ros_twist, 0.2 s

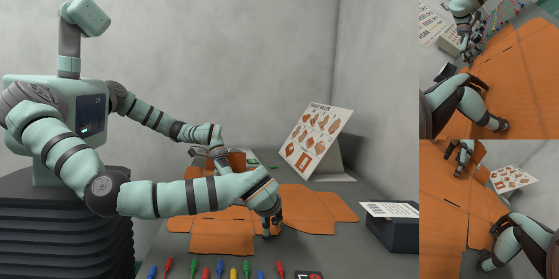R 642 -205 5, 9 15 -98, 50 85 17, 24, tips 11 13 91, 14 63 91, 5 37 63. L 518 -2 13, 0 0 -100, -57 82 0, 49, tips 13 3 104, 13 -81 104, 5 -36 62. Base. Camera 541 -848 368, -8 98 -20, 100 8 0

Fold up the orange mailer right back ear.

right_twist: {linear: {x: 0.001, y: 0.024, z: 0.097}, angular: {x: 0.00, y: 0.00, z: 0.00}}
right_gripper: {position: 0.022}
right_thumb: {thumb_x: 0.008, thumb_y: 0.003, thumb_z: -0.002}
right_index: {index_x: 0.000, index_y: 0.000, index_z: 0.000}
right_middle: {middle_x: 0.000, middle_y: 0.000, middle_z: 0.000}
left_twist: {linear: {x: 0.000, y: 0.000, z: 0.000}, angular: {x: 0.00, y: 0.00, z: 0.00}}
left_gripper: {position: 0.046}
left_thumb: {thumb_x: 0.000, thumb_y: 0.000, thumb_z: 0.000}
left_index: {index_x: 0.000, index_y: 0.000, index_z: 0.000}
left_middle: {middle_x: 0.000, middle_y: 0.000, middle_z: 0.000}
cmd_vel: {linear: {x: 0.000, y: 0.000}, angular: {z: 0.00}}
